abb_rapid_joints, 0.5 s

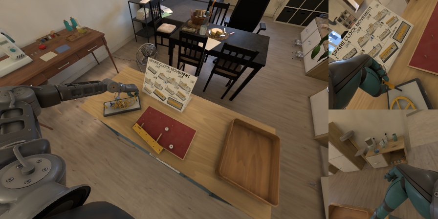R joints -56 11 68 144 54 -58 86, 254 -553 293, 78 25 -57, 9 -95 -29, 96, tips 15 -12 123, 21 106 124, 4 106 125, -13 107 122. L joints 52 85 -81 90 98 -20 -32, 512 542 118, 14 15 -98, -91 42 -6, 4, tips 15 -36 124, 24 -57 125, 6 -55 125, -10 -43 55. Torso joints 417. Base. Head 36 59. Camera 215 40 786, 42 31 -85, 59 -81 0
T_ROB_R: MoveAbsJ [-55.8,10.5,68.4,143.9,54.5,-58.0,86.4], vmax, fine, tool0;
T_ROB_R: g_MoveTo 96.0;
T_ROB_R: Set_thumb [14.9,-12.0,123.1];
T_ROB_R: Set_index [21.1,105.6,124.2];
T_ROB_R: Set_middle [3.9,106.3,125.3];
T_ROB_R: Set_ring [-12.6,106.7,121.6];
T_ROB_L: MoveAbsJ [51.7,84.9,-80.9,89.8,98.3,-19.6,-32.2], vmax, fine, tool0;
T_ROB_L: g_MoveTo 4.3;
T_ROB_L: Set_thumb [15.1,-36.3,123.6];
T_ROB_L: Set_index [24.3,-56.6,124.9];
T_ROB_L: Set_middle [5.7,-54.7,124.6];
T_ROB_L: Set_ring [-10.0,-43.1,55.5];
Set_torso [416.8];
Set_base [0.0,0.0,0.0];
Set_head [36.0,58.7];

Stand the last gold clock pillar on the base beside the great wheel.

T_ROB_L: MoveAbsJ [50.5,83.6,-81.3,88.3,99.4,-18.1,-33.7], vmax, fine, tool0;
T_ROB_L: g_MoveTo 0.0;
T_ROB_L: Set_thumb [16.2,-45.9,120.7];
T_ROB_L: Set_index [22.6,-50.7,123.0];
T_ROB_L: Set_middle [6.3,-51.2,123.1];
T_ROB_L: Set_ring [-9.9,-42.9,55.7];
